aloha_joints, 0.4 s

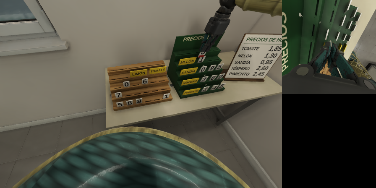R joints 120 36 67 91 -65 -86 -71, 795 -156 272, -1 1 -100, -87 -50 1, 4. Torso joints 541. Base. Head 18 53. Camera 121 22 601, 57 19 -80, 31 -95 0
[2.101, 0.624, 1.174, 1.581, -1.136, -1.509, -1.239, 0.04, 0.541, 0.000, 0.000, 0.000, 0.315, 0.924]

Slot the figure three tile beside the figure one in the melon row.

[2.063, 0.638, 1.159, 1.422, -1.168, -1.536, -1.401, 0.00, 0.542, 0.000, 0.000, 0.000, 0.316, 0.923]
